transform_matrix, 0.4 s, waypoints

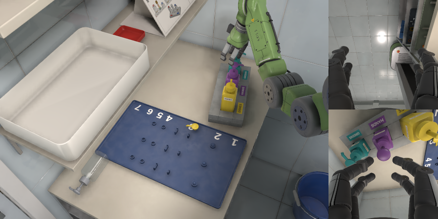R 476 -583 1066, 18 -3 -98, 14 99 0, 35, tips 19 -25 147, 18 26 147, -18 24 146, -18 -25 147. L 468 359 1044, 0 0 -100, 0 -100 0, 126, tips 18 74 147, 18 -74 147, -18 -74 147, -18 74 147. Base. Camera 189 321 1873, 37 -52 -77, -86 -51 -7
right matrix: -0.973 0.142 0.184 0.476 0.139 0.990 -0.030 -0.583 -0.187 -0.004 -0.982 1.066; gripper: 0.035; thumb: 0.019 -0.025 0.147; index: 0.018 0.026 0.147; middle: -0.018 0.024 0.146; ring: -0.018 -0.025 0.147
left matrix: 1.000 -0.001 -0.001 0.468 -0.001 -1.000 0.001 0.359 -0.001 -0.001 -1.000 1.044; gripper: 0.126; thumb: 0.018 0.074 0.147; index: 0.018 -0.074 0.147; middle: -0.018 -0.074 0.147; ring: -0.018 0.074 0.147
base: 0.000 0.000 0.000

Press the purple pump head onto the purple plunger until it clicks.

right matrix: -0.966 0.012 0.258 0.475 0.011 1.000 -0.005 -0.580 -0.258 -0.002 -0.966 1.066; ring: -0.018 -0.024 0.146
left matrix: 1.000 -0.001 0.000 0.468 -0.001 -1.000 0.001 0.359 0.000 -0.001 -1.000 1.044
